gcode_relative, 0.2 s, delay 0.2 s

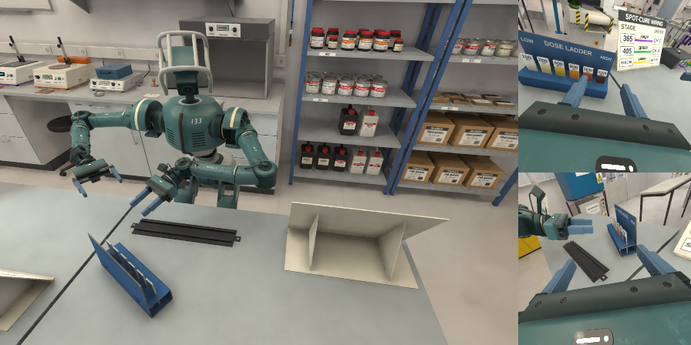R 442 -184 168, 52 82 -22, 84 -54 0, 110. L 507 6 159, 86 -42 -29, -44 -90 0, 60. Base. Camera 1051 521 751, -81 -16 -57, -21 98 2

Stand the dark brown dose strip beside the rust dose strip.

T2 G91 G1 X-0.9 Y0.3 Z0.4
